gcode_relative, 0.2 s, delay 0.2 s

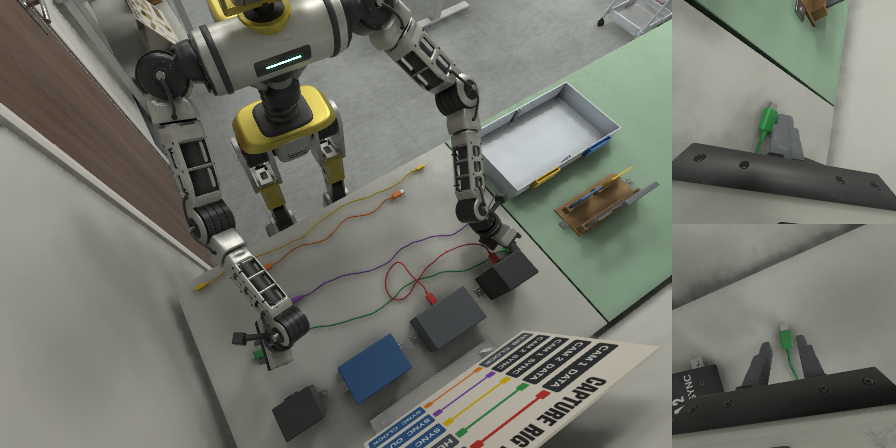R 539 -303 48, -4 -50 -87, -100 7 0, 35. L 588 425 25, 57 54 -62, 72 4 69, 0. Base. Camera 671 -137 926, -38 15 -91, 43 90 -3

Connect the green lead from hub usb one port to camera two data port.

T2 G91 G1 X-14.7 Y-1.1 Z-0.5 A-0.2 B4.0 C-0.1 S0.0
